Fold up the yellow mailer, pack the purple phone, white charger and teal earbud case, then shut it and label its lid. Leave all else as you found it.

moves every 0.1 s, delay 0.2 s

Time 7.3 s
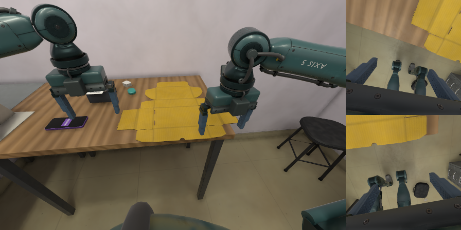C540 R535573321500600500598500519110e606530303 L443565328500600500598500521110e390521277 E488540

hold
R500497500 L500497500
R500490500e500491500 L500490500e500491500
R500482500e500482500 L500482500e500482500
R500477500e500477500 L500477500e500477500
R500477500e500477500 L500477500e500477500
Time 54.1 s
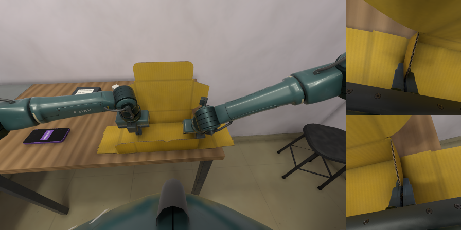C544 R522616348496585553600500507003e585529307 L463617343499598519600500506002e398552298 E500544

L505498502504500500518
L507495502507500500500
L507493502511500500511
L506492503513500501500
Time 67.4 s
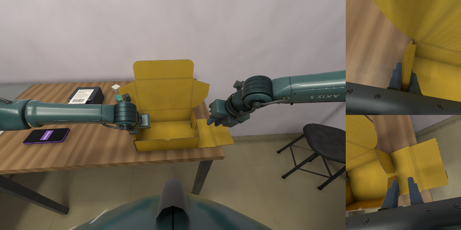C544 R540597341473590534596529500021e614522285 L463615351496585553600500509010e397549298 E500544

R545522510488500516497
R543522510489500514500
R526513506494500509497
L500500500500500500500
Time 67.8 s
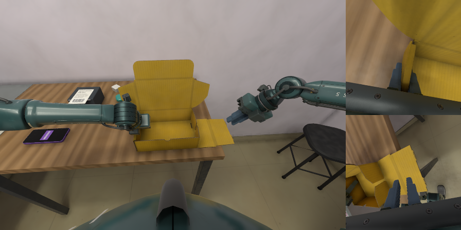C544 R560603346449584518584553490015e623534275 L463615351496585553600500509010e397549298 E500544

R499500500500499500497
R499500500
R500500500500500500497
hold
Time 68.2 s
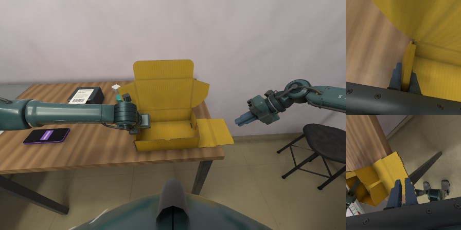C544 R567606347442580513579559487008e624538275 L463615351495585553600500509010e397549298 E500544

hold
L499500500
L499499500
hold
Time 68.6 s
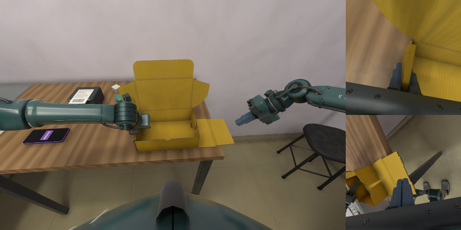C544 R567606347442580513579559487000e624538274 L463615351495585553600500509010e397549298 E500544

hold
hold
L500501500500500496490
L499501500501500491500
L498501500501500489500
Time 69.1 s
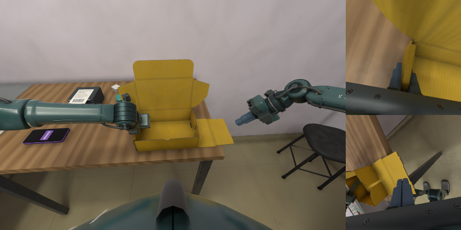C544 R567606347442580513579559487000e624538274 L463615351495585553600500509010e397548298 E500544

L499501500501500489500
L499502500501500490500
R498501500 L499502500501500491500
R489502499 L499501500501500494500
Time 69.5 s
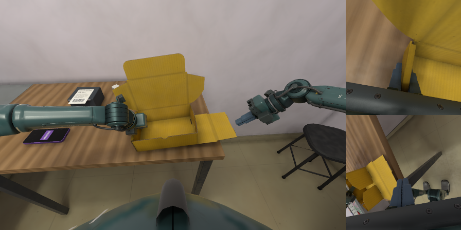C544 R566606347442580513579559487000e624538274 L462616351507584553599486509009e392550294 E500544

R479504499e494496509
R474505499 L500501500
R474503499501500500500
R476493498501499502500 L501501500501500504500
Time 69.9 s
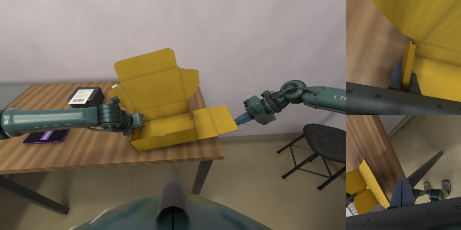C544 R562607347442580513579559487000e622537276 L462616351514583554597477509009e389551290 E500544

R477481498501499503500 L501501500500500508500
R477476499501498503500 L501502500500500511500e513494513
R476477498502497502514 L501501501500500511500
R475479498503496501500 L501501501500500511500
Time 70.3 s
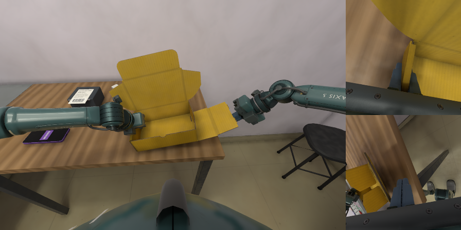C544 R551604347440579513578561488000e620536279 L462616350510584553598483509009e390550292 E500544

R474482498504495500524 L501501501501500510500
R473489498504494499500 L501501500501500507500
R473495498504494499522
R473500499504495500500e488493513
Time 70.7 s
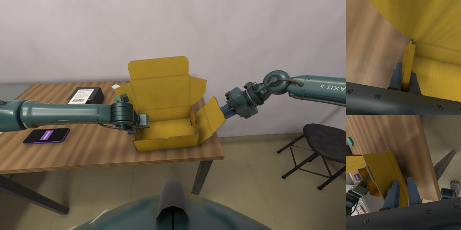C544 R541595346438578513578563495022e618533282 L463616351498585552600496509009e396548297 E500544

R473503498503496500521e487496514
R471506498502498500500e486499515
R472510498500499500507e484499516
R475512498498498498500
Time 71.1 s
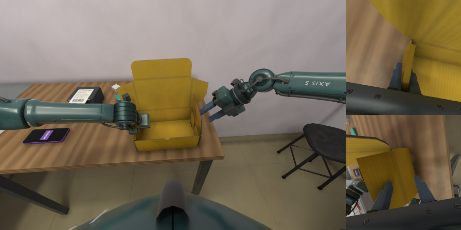C544 R529594345438578513579562505052e613531288 L463615351496585552600499509009e397548298 E500544

R481513498496497494500
R488513500498498489500
R493512502502500484500
R497511504505501481500
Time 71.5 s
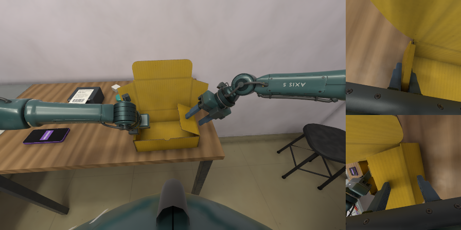C544 R519599345441580509581559506059e605530295 L463616350495585552600500509009e397548298 E500544

R499510505506502481496
R501510506507502481500e468482512
R500510507508502481495e472492511
R501512508509502482500e473498511
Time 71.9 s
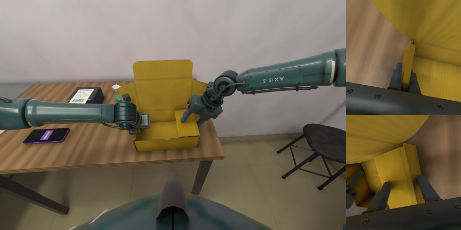C544 R517603346463592514593536507057e593520301 L463616351495586552600500509009e397548298 E500544

R500514509510502483497e475504511
R501516512513501487500e481511510
R501517514515501492490e488515508
R503516516517501496491e498517505
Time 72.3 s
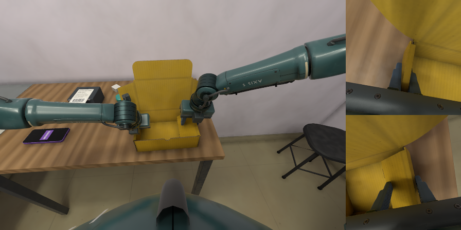C544 R517607349489596527599509508049e581518306 L463616350495586551600500510009e398548298 E500544

R501513515518500500497e507524503
R502509511511500502500e509519501
R503504505504500501484e505509500
R505501502
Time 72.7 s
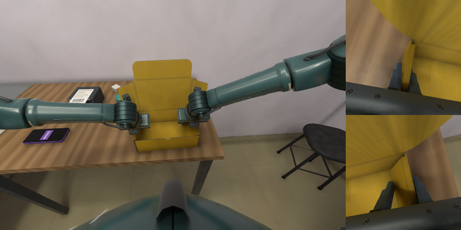C544 R518613355497587550600499507040e579526308 L463616350495586551599500510009e398548298 E500544

R506500501500500500490
R507500501500500500490
R508500501500500499490
R506500501500501498490
